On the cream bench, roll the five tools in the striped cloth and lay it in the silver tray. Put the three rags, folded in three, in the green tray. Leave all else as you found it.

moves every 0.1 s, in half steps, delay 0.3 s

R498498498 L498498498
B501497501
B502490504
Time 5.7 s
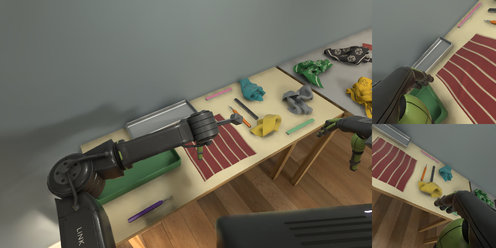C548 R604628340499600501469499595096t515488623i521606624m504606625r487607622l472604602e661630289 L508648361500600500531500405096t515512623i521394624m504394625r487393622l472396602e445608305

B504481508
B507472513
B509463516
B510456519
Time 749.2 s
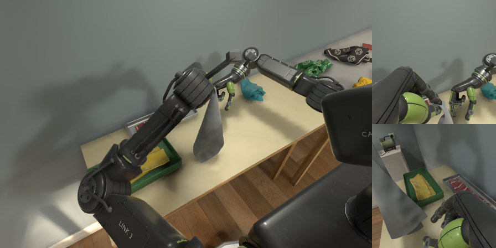C548 R533649404493568427400500510014t515526624i515568625m506543574r490540566l479539560e612619384 L519604380543580541545521413000t511459625i519450625m506455562r490457556l478458551e458616302

R489494494506488500500
R489494494506488500500
R487494494508488500500
R486494491508486500500
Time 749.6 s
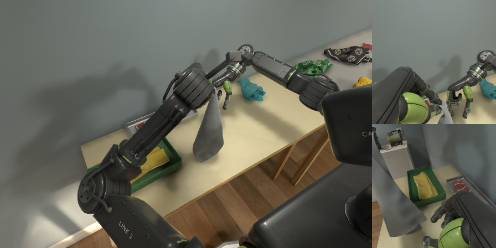C548 R531648404500571430400500500014t515526624i515568625m506543574r490540566l479539560e606617384 L519604380543580541545521413000t511459625i519450625m506455562r490457556l478458551e458616302

R484494491508486500500
R484494491508486500500
R485494489508486500500
R485494489508488502500
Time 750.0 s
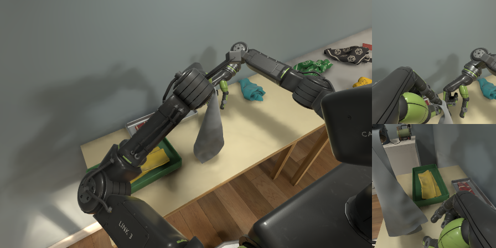C548 R529647403507575434400500490014t515526624i515568625m506543574r490540566l479539560e600615384 L519604380543580541545521413000t511459625i519450625m506455562r490457556l478458551e458616302

R487494489508488502500
R487496489508488500500
R486496491506490500500
R488494490506492502500
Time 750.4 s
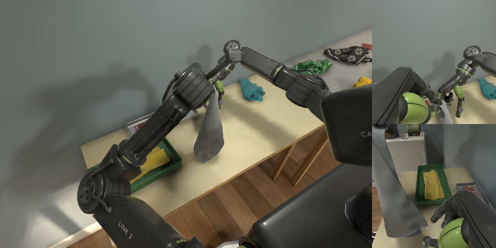C548 R525647402512579440402500480014t515526624i515568625m506543574r490540566l479539560e594612383 L519604380543580541545521413000t511459625i519450625m506455562r490457556l478458551e458616302

R490496491
R492498491502498501500
R497504489502498501500
R501512484
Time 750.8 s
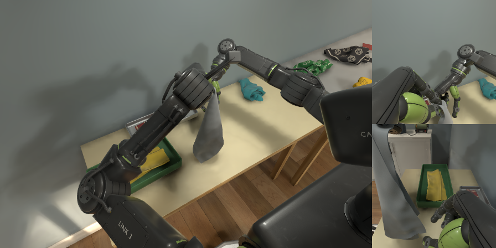C548 R522646401516582444404500473014t515526624i515568625m506543574r490540566l479539560e589610382 L519604379543580541545521413000t511459625i519450625m506455562r490457556l478458551e458616302

R505518483
R505520483
R507518485e514510502
R504512489
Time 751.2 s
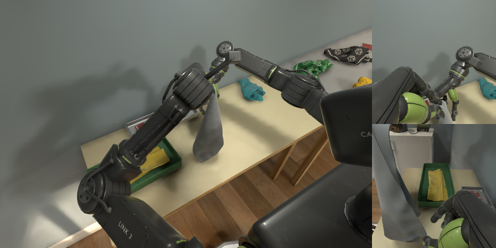C548 R522648398516582445404500472014t515526624i515568625m506543574r490540566l479539560e590612382 L519604379543580541545521413000t511459625i519450625m506455562r490457556l478458551e458616302

R504506493
R502500494
hold
hold
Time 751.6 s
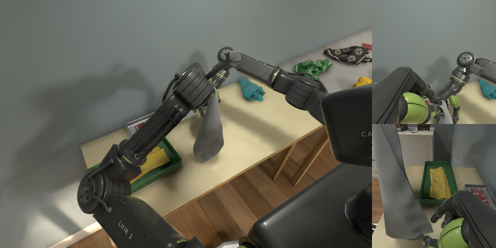C548 R523652396516582445404500472014t515526624i515568625m506543574r490540566l479539560e594615383 L519604380543580541545521413000t511459625i519450625m506455562r490457556l478458551e458616302

Rt500505500i500495500
R501498498
Rt500505500i500495500
Rt500504500i501495500
Rt500504500i501495500
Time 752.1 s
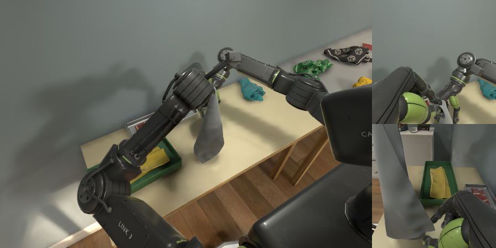C548 R523652396516582445404500473013t515527624i515567625m506543574r490540566l479539560e594615383 L519604380543580541545521413000t511459625i519450625m506455562r490457556l478458551e458616302

Rt500504500i501495500
Rt500504500i500495500
Rt500504500i500495500
Rt500504500i501495500
